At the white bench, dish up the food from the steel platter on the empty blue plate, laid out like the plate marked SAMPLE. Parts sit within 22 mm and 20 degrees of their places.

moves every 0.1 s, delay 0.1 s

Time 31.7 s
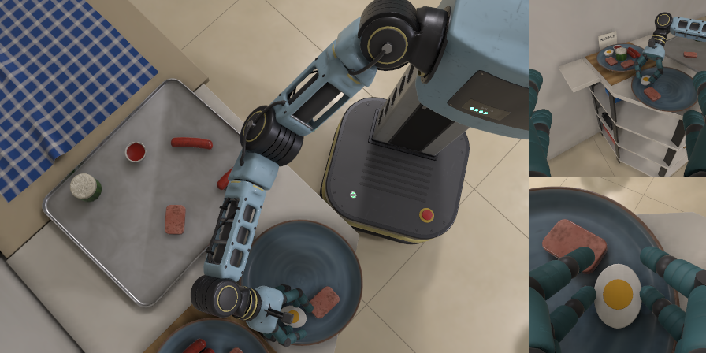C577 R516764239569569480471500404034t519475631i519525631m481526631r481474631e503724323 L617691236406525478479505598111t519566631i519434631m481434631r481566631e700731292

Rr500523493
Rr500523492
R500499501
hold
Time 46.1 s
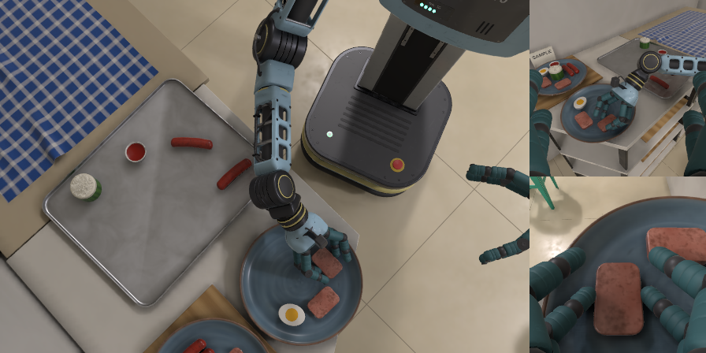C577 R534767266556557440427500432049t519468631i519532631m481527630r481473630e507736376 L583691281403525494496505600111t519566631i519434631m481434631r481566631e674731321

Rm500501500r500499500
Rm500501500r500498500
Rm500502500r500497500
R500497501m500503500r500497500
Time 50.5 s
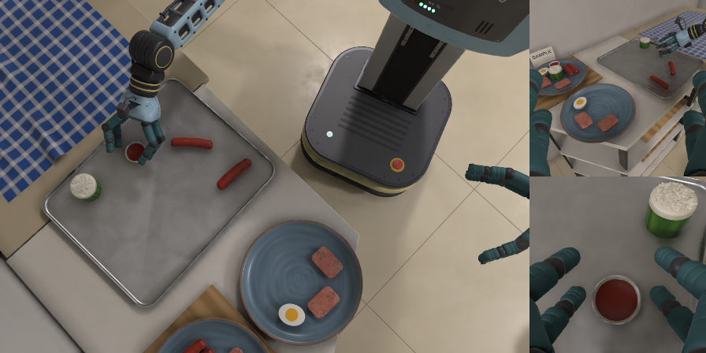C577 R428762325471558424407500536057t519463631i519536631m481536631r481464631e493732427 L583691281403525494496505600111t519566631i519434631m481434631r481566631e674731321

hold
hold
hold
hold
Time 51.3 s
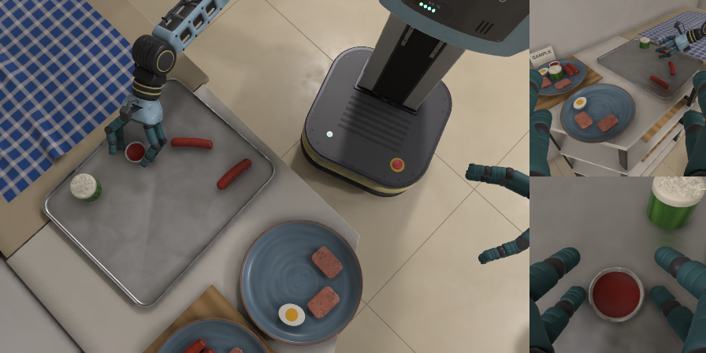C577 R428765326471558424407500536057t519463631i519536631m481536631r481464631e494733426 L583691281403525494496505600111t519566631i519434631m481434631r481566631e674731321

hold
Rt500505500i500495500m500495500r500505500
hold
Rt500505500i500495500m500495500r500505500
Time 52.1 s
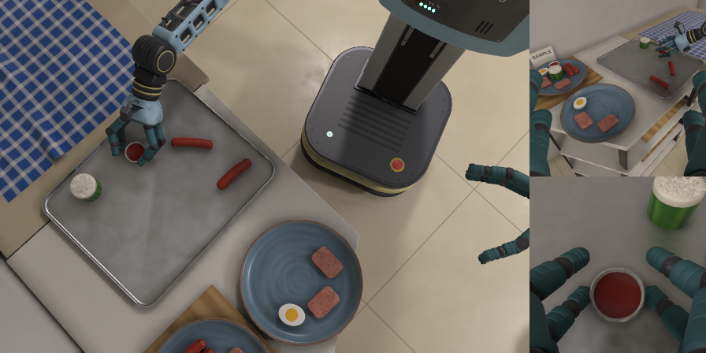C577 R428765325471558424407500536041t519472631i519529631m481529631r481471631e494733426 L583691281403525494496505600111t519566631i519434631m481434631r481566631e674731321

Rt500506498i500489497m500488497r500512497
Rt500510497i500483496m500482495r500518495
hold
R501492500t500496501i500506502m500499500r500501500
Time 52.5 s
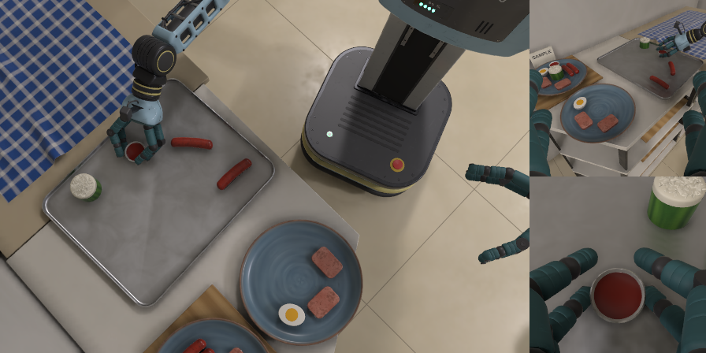C577 R428765325471558424407500536022t519479629i519517628m481527631r481473631e494733426 L583691281403525494496505600111t519566631i519434631m481434631r481566631e674731321

R501482500e494494503
R504471497t500494502
R509463493t500498501m500497500r500503500
R514464488
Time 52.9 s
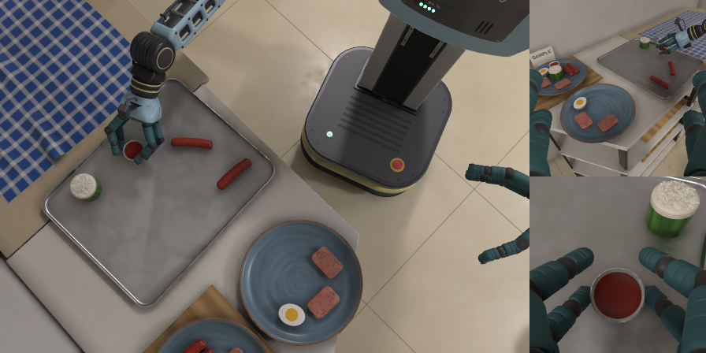C577 R428760325470558424407500536035t519474630i519525631m481529631r481471631e492732427 L583691281403525494496505600111t519566631i519434631m481434631r481566631e674731321

R516472485r500504500
R514483487m500496500
Rr500505499
Rm500495500
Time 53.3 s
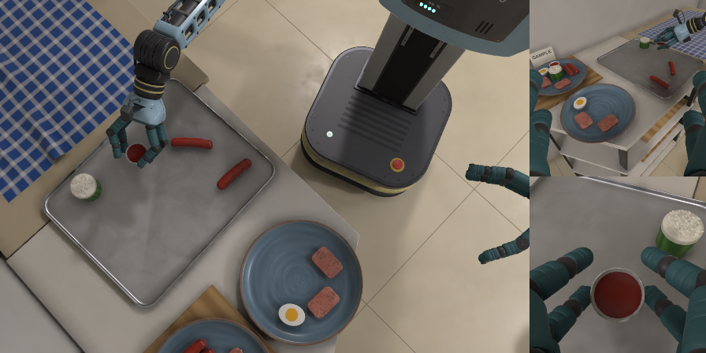C577 R432752321470558424407500536036t519474631i519526631m481528631r481472632e491731426 L583691281403525494496505600111t519566631i519434631m481434631r481566631e674731321

R502498499
Rm500494499r500505499
hold
hold
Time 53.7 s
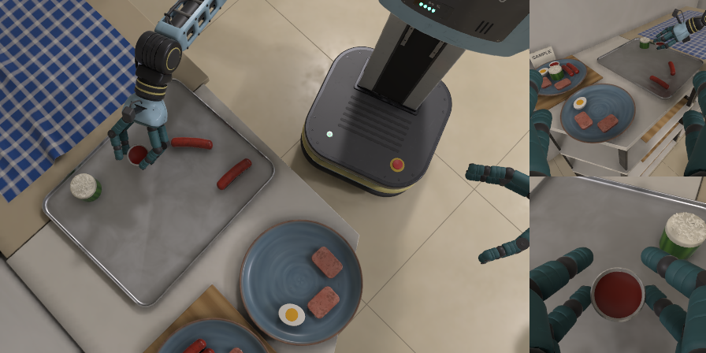C577 R433752320471558424407500536036t519474631i519526631m481528632r481472631e491731425 L583691281403525494496505600111t519566631i519434631m481434631r481566631e674731321

R509498492500499500500m500494499r500506499
R518498482500497500500m500493498
R531497469500495500500
R540497460500493500500
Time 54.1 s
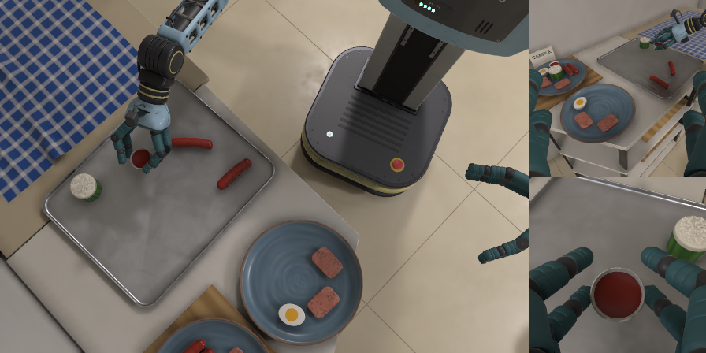C577 R436751317472558423406500534036t519474631i519526631m481528632r481472631e491732424 L583691281403525494496505600111t519566631i519434631m481434631r481566631e674731321

R547495453500491500500r500507498
R550495449500490500500m500493498
R551494448500488500500r500508498
R552495448500487500500m500492498
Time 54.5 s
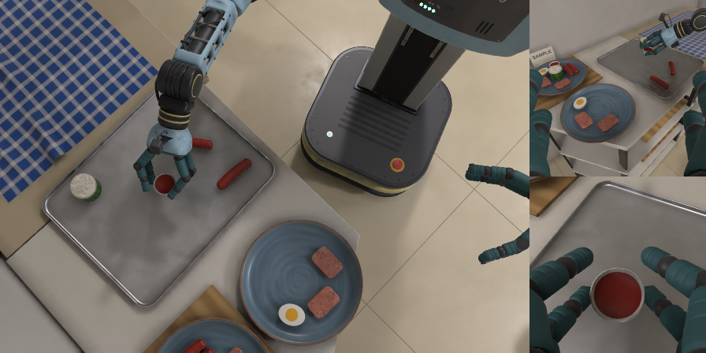C577 R450751302479558422403500526036t519474631i519526631m481528631r481472631e492734415 L583691281403525494495505600111t519566631i519434631m481434631r481566631e674731321

R552495448499487500500m500492499
R552497448499487500500
R552498447499486500500r500509498
R552499447500486500500m500491498
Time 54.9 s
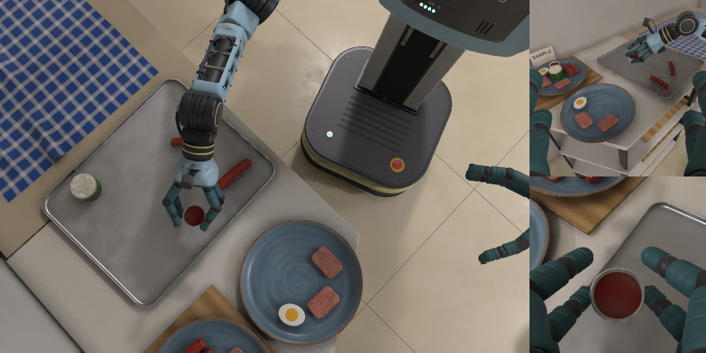C577 R466750285489558419401499513036t519474631i519526631m481528631r481472631e493736403 L583691281403525494495505600111t519566631i519434631m481434631r481566631e674731321

R552499447500486500500
R552500448500487500500
R552500448500488500500e514490453
R552502448500489499500m500491498r500510498
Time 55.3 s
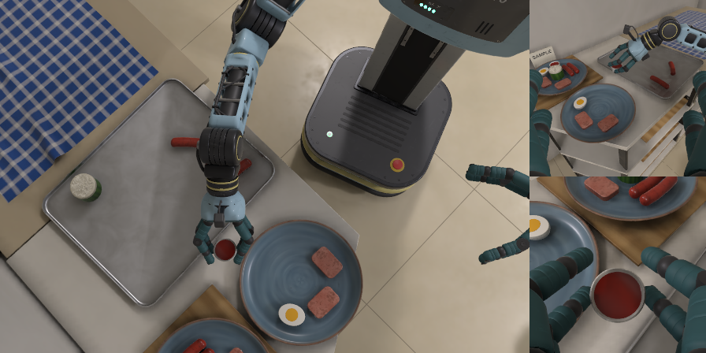C577 R482750268501558419400500498036t519474631i519526631m481528631r481472631e497735388 L583691281403525494495505600111t519566631i519434631m481434631r481566631e674731321

R551507449499489500500m500490498
R548515453499491500500
R538525463499493500500
R527533475
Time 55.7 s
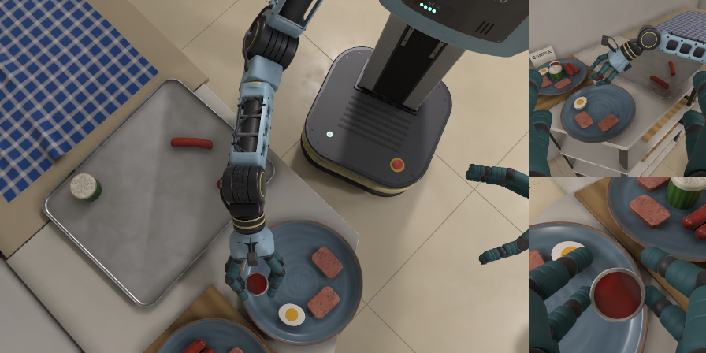C577 R498753252510558419401500487036t519474631i519526631m481527631r481472631e502732373 L583691281403525494495505600111t519566631i519434631m481434631r481566631e674731322

R515534487500498500500r500511498
R507529495m500489498
R502519500
Rr500511498
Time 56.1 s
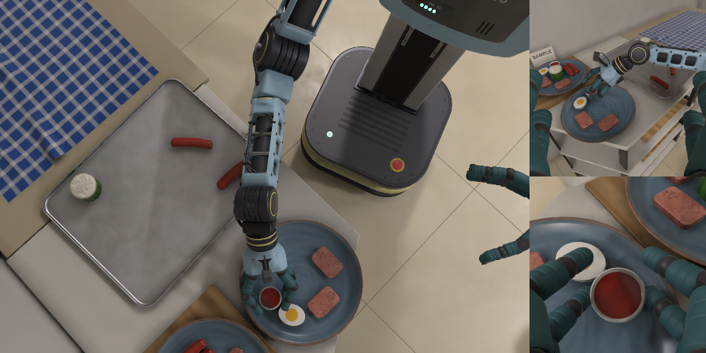C577 R503763247513558419401500485036t519474631i519526631m481527631r481472631e508730367 L583691281403525494495505600111t519566631i519434631m481434631r481566631e674731322

hold
Rr500512498
hold
R500499501
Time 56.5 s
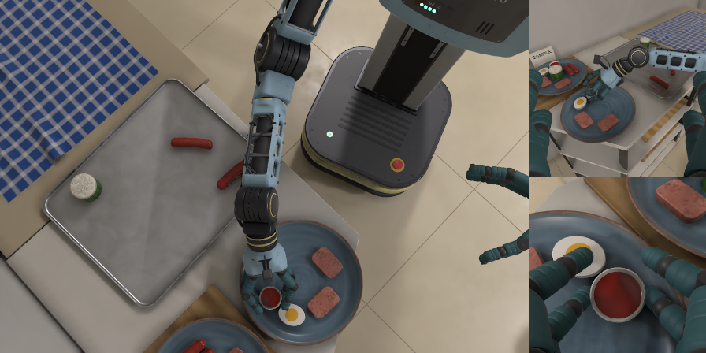C577 R503764247512558420401500485036t519474631i519526631m481528631r481473631e508731367 L583691281403525494496505600111t519566631i519434631m481434631r481566631e674731322

Rt500494500i500507500m500494498r500506498
Rt500491500i500509500m500498498r500502498
Rm500500498r500500498
Rm500501499r500499499
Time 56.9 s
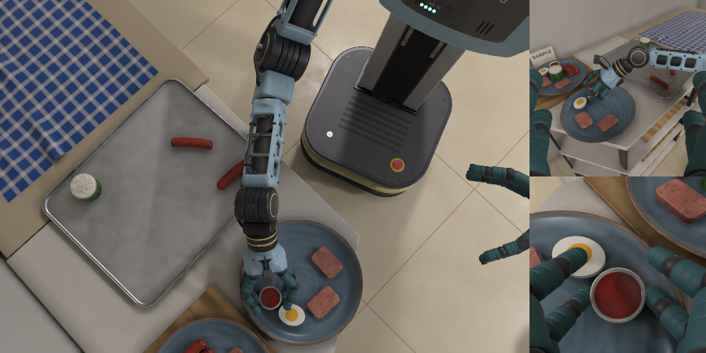C577 R503764247512558420401500485048t519467631i519532631m481528631r481472631e508731367 L583691281403525494496505600111t519566631i519434631m481434631r481566631e674731322

Rm500501500r500498500
Rm500502500r500497500
Rm500503500r500497500
Rm500504500r500496500
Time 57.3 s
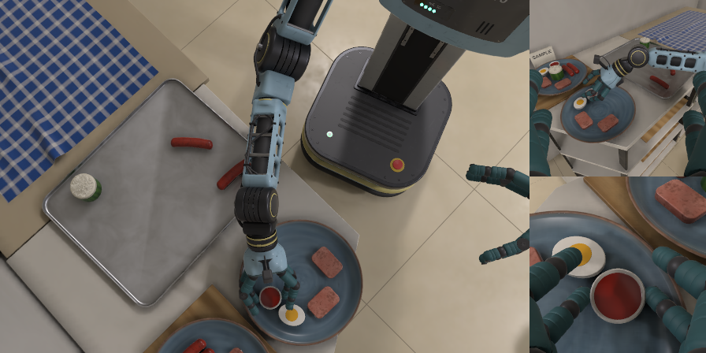C577 R503764247512558420401500485053t519465631i519534631m481530630r481469630e508731367 L583691281403525494496505600111t519566631i519434631m481434631r481566631e674731322

Rm500504501r500496501
hold
R500498501
R500488501m500501500
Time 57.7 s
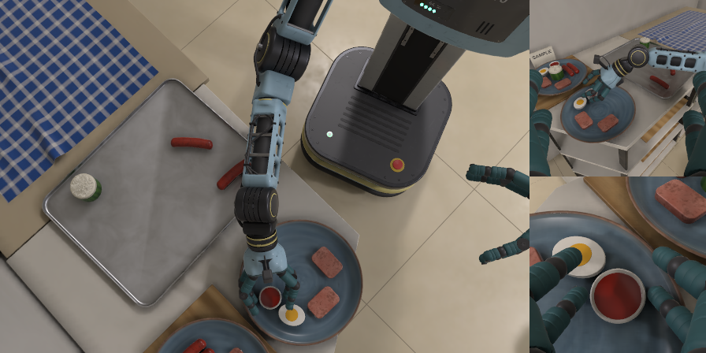C577 R503764247512558420401500485053t519465631i519534631m481534631r481465631e508731367 L583691281403525494496505600111t519566631i519434631m481434631r481566631e674731322

R500476502
R498464508
R496459515
R493465521
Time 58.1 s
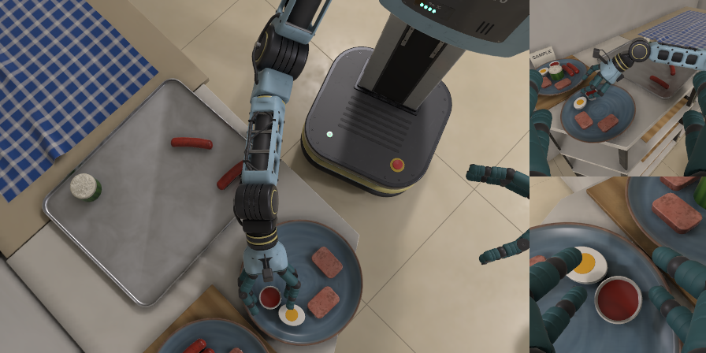C577 R503757248512558419401500485053t519465631i519534631m481535631r481465631e507730368 L583691281403525494496505600111t519566631i519434631m481434631r481566631e674731322

R493475522
R495487517
hold
hold
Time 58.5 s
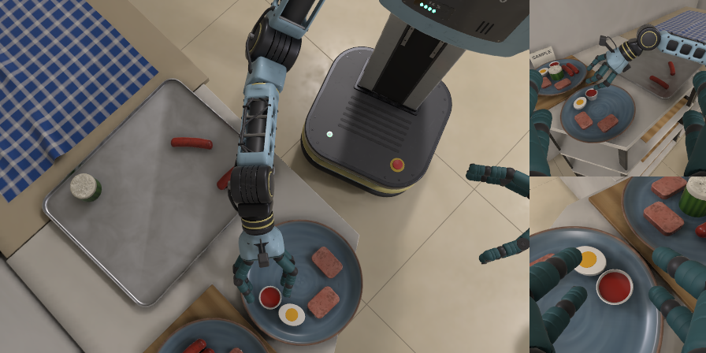C577 R501749254512558419401500485053t519465631i519534631m481535631r481465631e504732373 L583691281403525494496505600111t519566631i519434631m481434631r481566631e674731322

hold
hold
hold
hold
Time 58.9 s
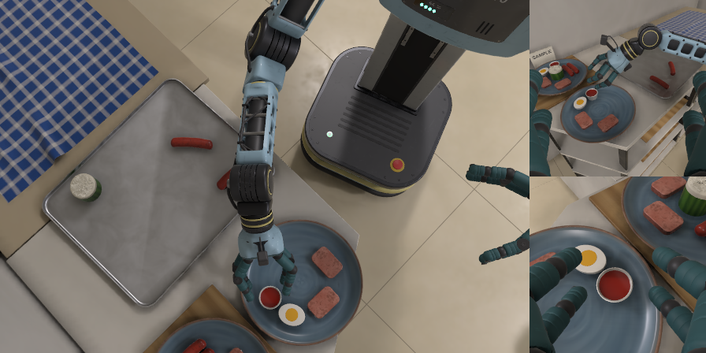C577 R501749254512558420401500485053t519465631i519534631m481535631r481465631e503732373 L583691281403525494496505600111t519566631i519434631m481434631r481566631e674731322

R500500502
hold
hold
hold
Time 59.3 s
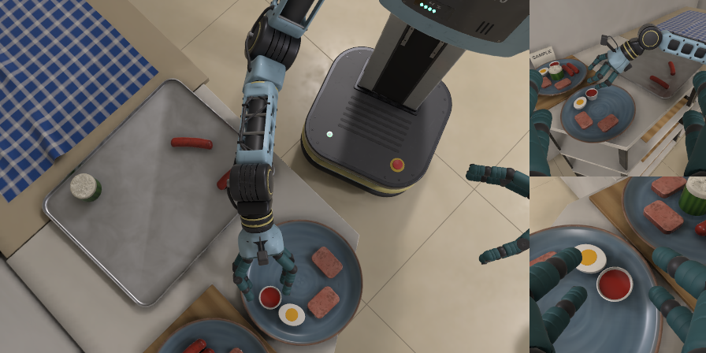C577 R501749254512558420401500485053t519465631i519534631m481535631r481465631e503732373 L583691281403525494496505600111t519566631i519434631m481434631r481566631e674731322

R497499512500504500500t500510500i500495500m500490500r500510500
R494499524500508500500e495510521
R490499538500513500500t500505500m500495500r500505500
R488499546501517500500t500504500i500495500m500496500r500505500
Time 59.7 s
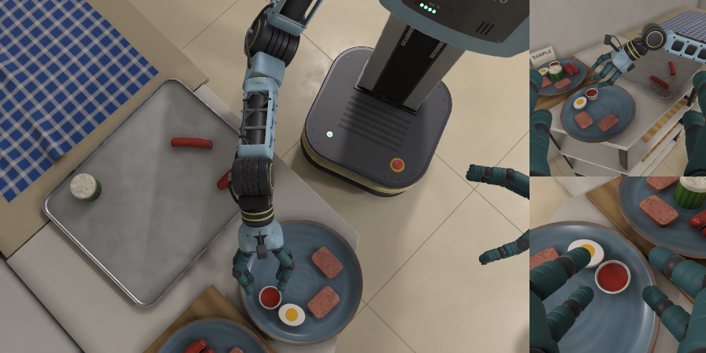C577 R500749258509558419401500489042t519473631i519531631m481528631r481472631e503734376 L583691281403525494496505600111t519566631i519434631m481434631r481566631e674731322

R487499550501521499500i500495500
R488499550501523499500t500502500
R488499549501525499500t500502500i500497500m500496500r500504499
R488499547501525500500t500500501i500498500m500499500r500500499
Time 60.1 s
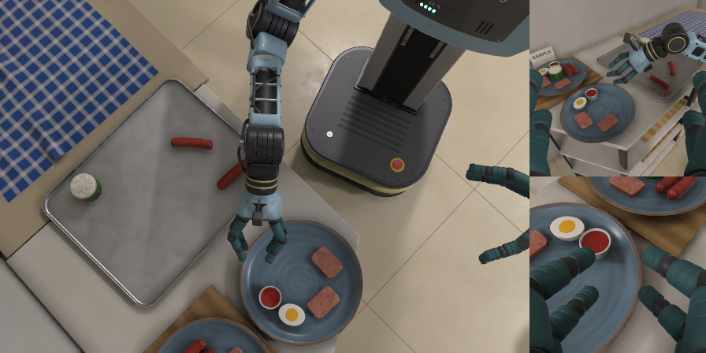C577 R496749273492559420401501511035t519475631i519526631m481525631r481475631e504740389 L583691281403525494496505600111t519566631i519434631m481434631r481566631e674731322

R488500546501525500500t500500501
R488501546501525500500t500499500r500499500
R488502546501525500500
R488503546501525500500
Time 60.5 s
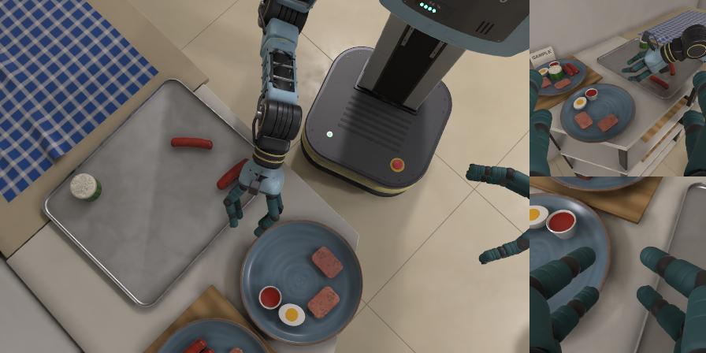C577 R491749288471560425407501536034t519475631i519525631m481524631r481476631e510745399 L583691281403525494496505600111t519566631i519434631m481434631r481566631e674731322

R488504547501526500500e522509524
R487505548501526500500e521507524
R487506549501524500500e519505525
R488506549501522500500e518504525
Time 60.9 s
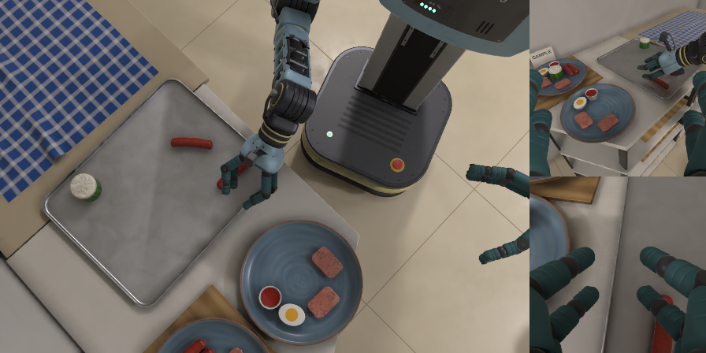C577 R487751302453560435420501559034t519475631i519525631m481524631r481476631e516748407 L583691281403525494496505600111t519566631i519434631m481434631r481566631e674731322

R489505542501517500500
R491503534501513500500
R494502521501508501500
hold
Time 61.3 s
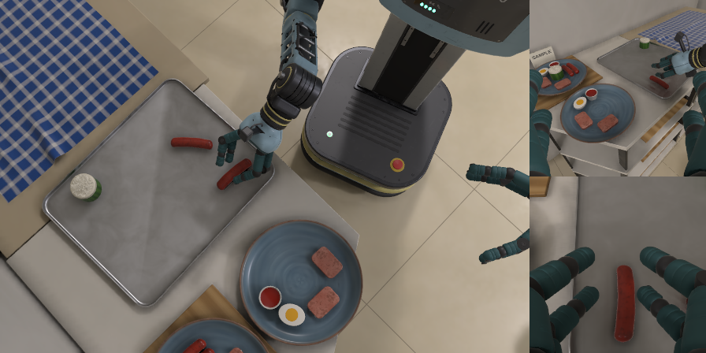C577 R484752315443561445431501573034t519475631i519525631m481524631r481476631e521749415 L583691281403525494496505600111t519566631i519434631m481434631r481566631e674731321

hold
R500500502500501500500
hold
hold
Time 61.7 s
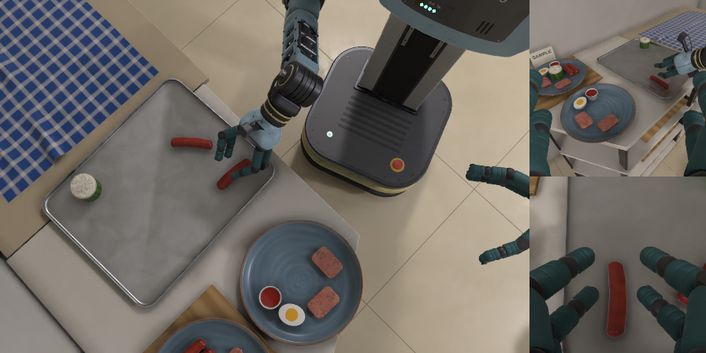C577 R483753317441561447433500574034t519475631i519525631m481524631r481476631e522749416 L583691281403525494496505600111t519566631i519434631m481434631r481566631e674731321

R496509498
R493519495
R492530494
R494536496e501499506
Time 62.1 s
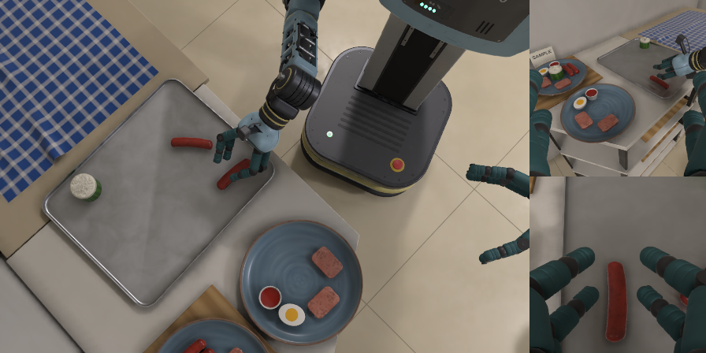C577 R482756316441561447433500575034t519475631i519525631m481524631r481476631e522749416 L583691281403525494496505600111t519566631i519434631m481434631r481566631e674731321

R497534499
R500528501
R501518501
hold
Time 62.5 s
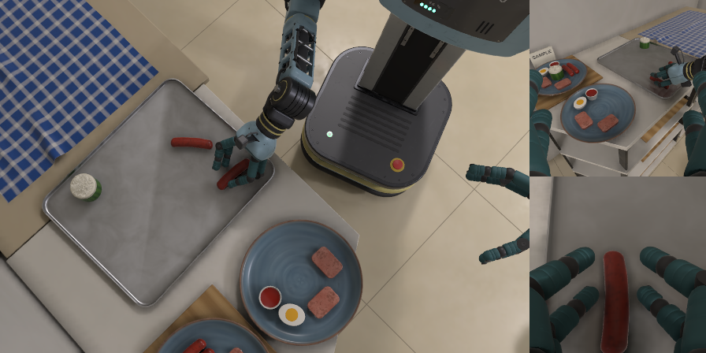C577 R481766315441561447433500575034t519475631i519525631m481524631r481476631e523749418 L583691281403525494496505600111t519566631i519434631m481434631r481566631e674731321

R500503501
hold
hold
Rt500510500i500490500m500495500r500504500
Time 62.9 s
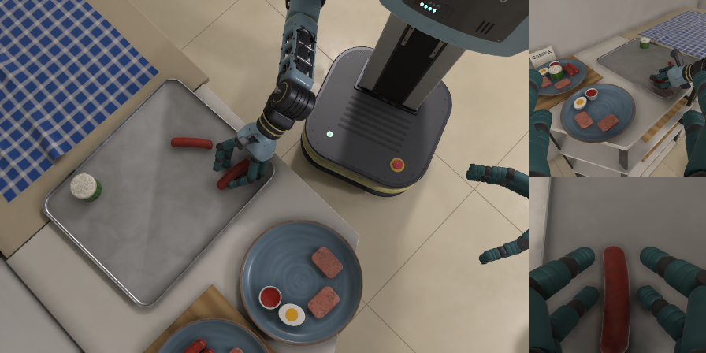C577 R481767315441561447433500574034t519475631i519525631m481524631r481476631e523749418 L583691281403525494496505600111t519566631i519434631m481434631r481566631e674731321

hold
Rt500505500i500495500r500504500
Rt500503500i500496500m500495500r500504500
Rm500495500r500504500
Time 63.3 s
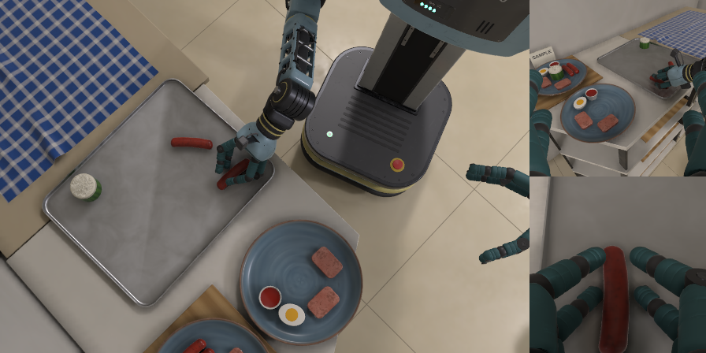C577 R481767315441561447433500575018t519483631i519517631m481522631r481479631e523749418 L583691281403525494496505600111t519566631i519434631m481434631r481566631e674731321

Rm500495500r500504500
Rm500498500r500501500
Rt500504499i500494498m500493498r500505499
R500495500t500508497i500489496m500488496r500510496
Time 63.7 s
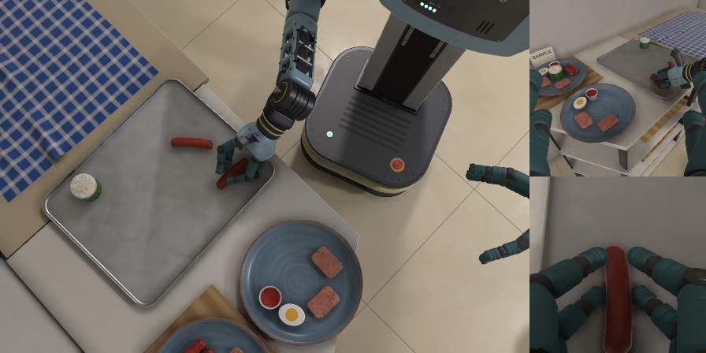C577 R481767315441561447433500575014t519485631i519515631m481519631r481482631e523749418 L583691281403525494496505600111t519566631i519434631m481434631r481566631e674731321

R500484500t500510496i500485494m500484494r500514495
R502472496t500497501i500504501m500497500r500502500
R506463491r500502501e495501480
R509464485
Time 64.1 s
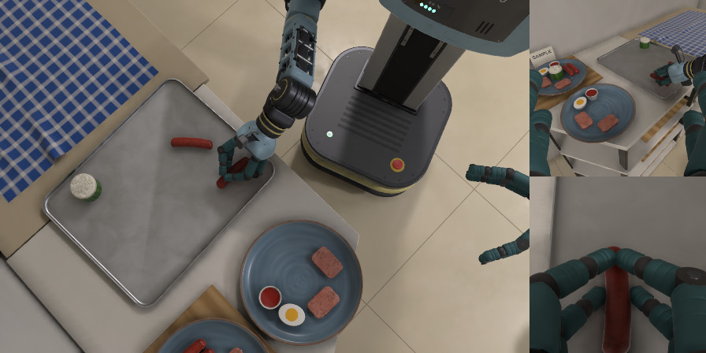C577 R481762314441561447433500574002t519489630i519508629m481517631r481483631e523749417 L583691281403525494496505600111t519566631i519434631m481434631r481566631e674731321

R511473482i500505502m500496500r500504500
R509483484
Rm500495499r500505499
R503496496
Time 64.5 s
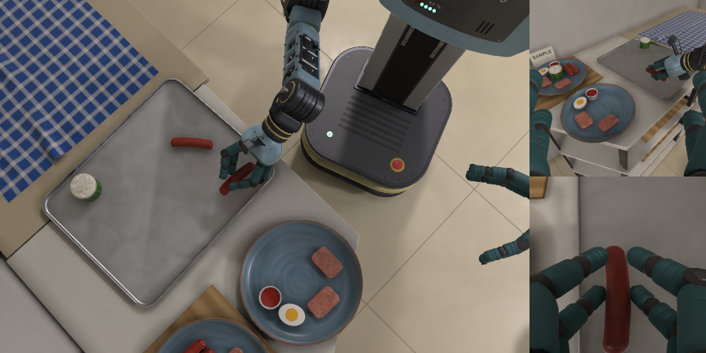C577 R484754309441561447433500575013t519485631i519515631m481517632r481482632e523749409 L583691281403525494496505600111t519566631i519434631m481434631r481566631e674731321

Rm500494499r500506499
Rm500494498r500506498
hold
Rm500493498r500507498
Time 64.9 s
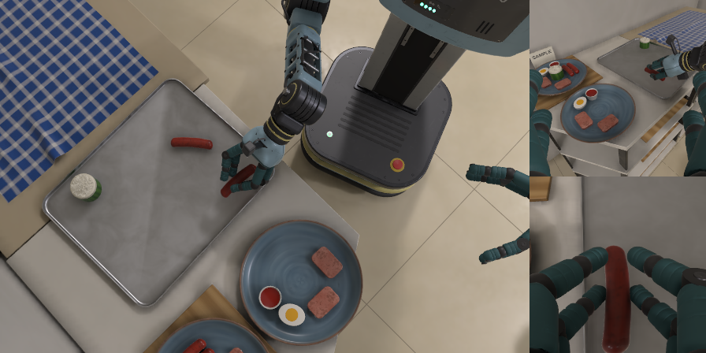C577 R485754308441561447433500575014t519485631i519515631m481517632r481483632e523749408 L583691281403525494496505600111t519566631i519434631m481434631r481566631e674731322

R503499496r500507498
R509498487m500493497r500507497
R516496473r500508497
R524494460m500492497e508498459
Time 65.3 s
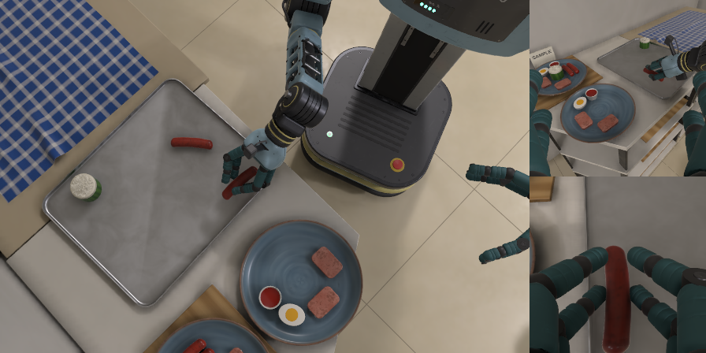C577 R486754306441561447433500575014t519485631i519515631m481517632r481483632e523749406 L583691281403525494496505600111t519566631i519434631m481434631r481566631e674731322

R529494451m500492497r500508497e510495451
R533494445500499500500e512491447
R535496442m500491497r500508497e515487446
R537497441r500509497e516484446
